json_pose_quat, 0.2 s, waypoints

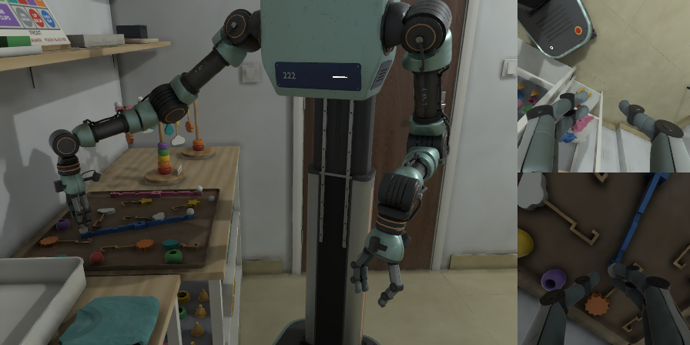R 425 -621 878, -1 1 -100, 25 97 1, 19, tips 0 -15 146, 12 21 148, -12 21 149. L 328 225 846, 20 -11 -97, 49 87 0, 42, tips 0 30 145, 12 -29 146, -12 -29 147. Base. Camera 1099 389 1390, -82 -47 -33, -49 87 -2
{"right": {"position": [0.425, -0.621, 0.878], "rotation": [0.005, -0.127, -0.992, -0.003], "gripper": 0.019, "thumb": [0.000, -0.015, 0.146], "index": [0.012, 0.021, 0.148], "middle": [-0.012, 0.021, 0.149]}, "left": {"position": [0.328, 0.225, 0.846], "rotation": [0.111, 0.251, 0.961, -0.030], "gripper": 0.042, "thumb": [0.000, 0.030, 0.145], "index": [0.012, -0.029, 0.146], "middle": [-0.012, -0.029, 0.147]}, "base": [0.000, 0.000, 0.000]}

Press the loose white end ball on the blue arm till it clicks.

{"right": {"position": [0.425, -0.623, 0.879], "rotation": [0.005, -0.128, -0.992, -0.003], "gripper": 0.031, "thumb": [0.000, -0.022, 0.146], "index": [0.012, 0.029, 0.147], "middle": [-0.012, 0.023, 0.147]}, "left": {"position": [0.328, 0.224, 0.846]}}
